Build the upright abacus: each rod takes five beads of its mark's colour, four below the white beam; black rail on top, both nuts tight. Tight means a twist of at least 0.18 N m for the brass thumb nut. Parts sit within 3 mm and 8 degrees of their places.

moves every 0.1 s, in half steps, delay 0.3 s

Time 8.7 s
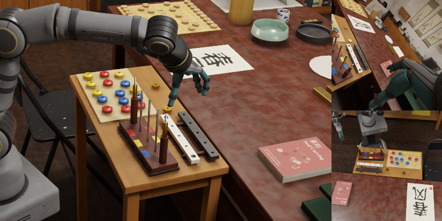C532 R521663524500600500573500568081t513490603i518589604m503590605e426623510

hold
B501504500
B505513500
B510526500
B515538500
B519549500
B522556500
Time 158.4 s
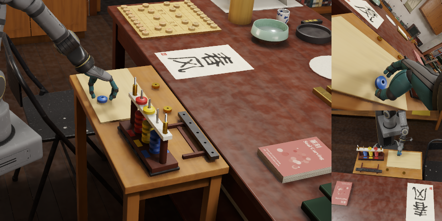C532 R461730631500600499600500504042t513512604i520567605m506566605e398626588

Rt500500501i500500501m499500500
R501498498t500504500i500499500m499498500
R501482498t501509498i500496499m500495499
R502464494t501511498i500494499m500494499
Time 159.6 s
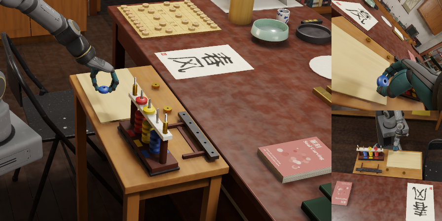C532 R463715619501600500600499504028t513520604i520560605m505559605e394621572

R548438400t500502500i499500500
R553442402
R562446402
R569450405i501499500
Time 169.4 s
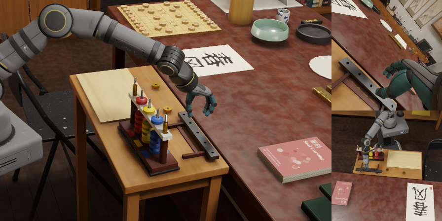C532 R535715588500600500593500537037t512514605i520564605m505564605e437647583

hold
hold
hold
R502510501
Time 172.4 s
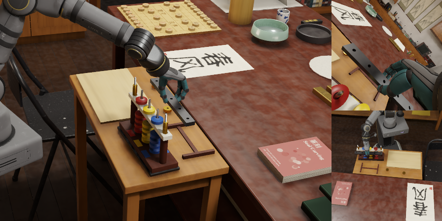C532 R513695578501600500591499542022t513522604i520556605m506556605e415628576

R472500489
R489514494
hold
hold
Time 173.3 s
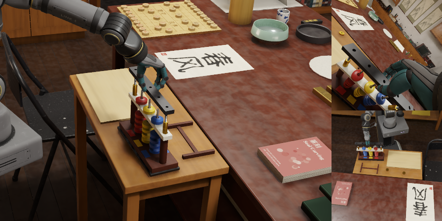C532 R499685572500600500590500543022t513522604i520556605m506557605e401622567

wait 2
R499504502501500498500
R499508502499500496500
R499514504
R501514503
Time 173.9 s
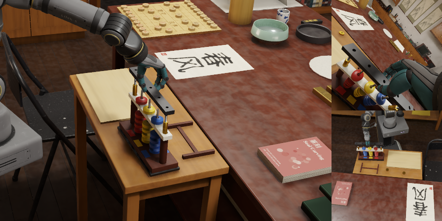C532 R500685572500600500590500543022t513522604i520556605m506557605e401622567

R501516503
R502516501
R500516500
R500516500
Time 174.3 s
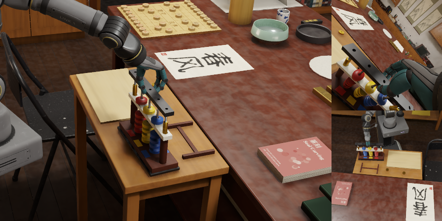C532 R499687572502600499590498543022t513522604i520556605m506557605e401622567

R500516500t500510498i500494499
R502516501
R502516501
R500516500t500508498i499496499m499496499
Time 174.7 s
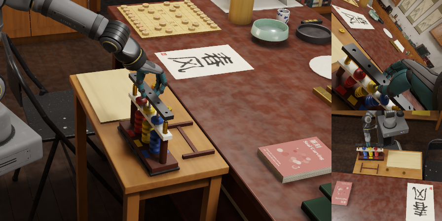C532 R499690572502600499590498543022t513522604i520556605m506557605e402622567

Rt500503500i500499500m500499500
Rt500499500i500501500m500501500
R502500501t500499500i500501500m500501500
Rt500498500i500502500m500502500
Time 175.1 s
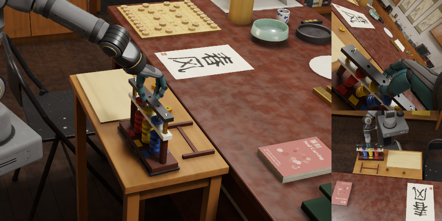C532 R499693572502600499590498543022t512522604i521556605m505556605e402622568

Rt500498500i500503500m500503500
Rt500495500i500506500m500506500
hold
Rm500503500
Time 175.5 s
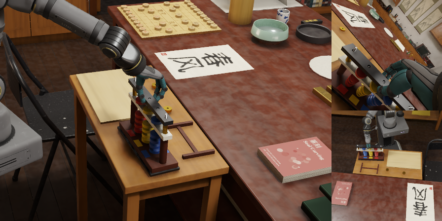C532 R499694572502600499590498543026t512519605i521558606m505558605e403622568

hold
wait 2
R502478501
R502460507t501499500i499501500m500501500
R508452532
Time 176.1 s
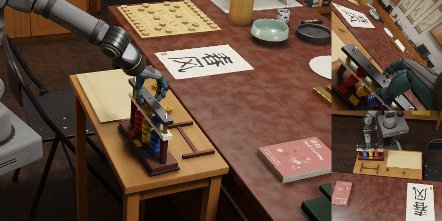C532 R499694572502600499590498543036t512515605i521564606m505564605e403622568

R517464563t500499500
R529488598500502500500
R533514616499504502500
R533540623499506502500
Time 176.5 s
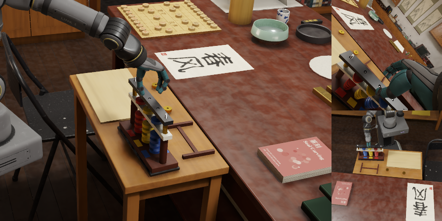C532 R500688575502600500590498543037t513514605i520564606m505564605e401622567

R533556618502506501500
R531572609502506501500
R529582602
R526594593500504500500
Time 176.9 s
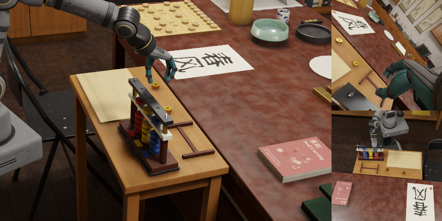C532 R506691595501600499591500541038t513514605i520564606m505564605e406624575

R524602586500506500500
R521604576e543554562
R519602565e539556555
R513590544
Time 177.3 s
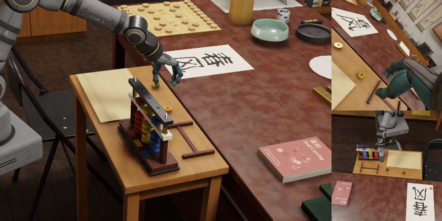C532 R511705613500600499592500538038t513514605i520564606m505564605e414630586

R507574523503502499500
R504544508
R502520501
hold
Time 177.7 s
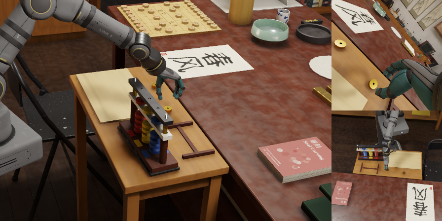C532 R514723624500600499593501536038t513514605i520564606m505564605e422640596

hold
hold
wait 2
R500512500
R500524500
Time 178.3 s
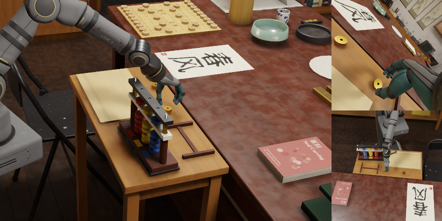C532 R514727624500600500593500536038t513514605i520564606m505564605e424642597

R500532500499500502500
R501528498t500504500i500497500m500497500
R500520500t500509500i500491500m500491500
R500512500t500503500i500498500m500498500
Rt500507499i500496499m500497499
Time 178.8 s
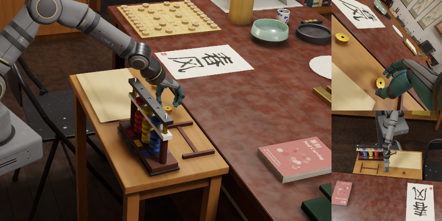C532 R514730624500600500593500536038t513514605i520564606m505564605e425643597

Rt500504500i500495500m500496500
Rt500505500m500495500
Rt500499500i500501500m500498500
Rt500504499i500499499
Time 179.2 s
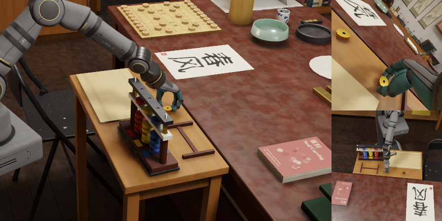C532 R514733624499600500593501536027t513520605i520559605m505560605e426644597

R500498500t501509498i500497499m500498499
R501482498t501511497i500496499m500497498
R499460497500498500500t501507498
R490438491500492500500t501508498i499495499m500496499
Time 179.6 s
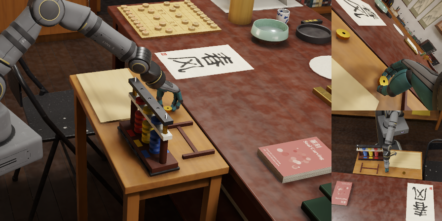C532 R514733624500600500593500536023t513521605i520557605m505557605e426644597

R480428483500486500500
R476430477500474500500
R475440475500464500500t501509498m500496499
R477450475500456500500t501510498i499494499m500495499
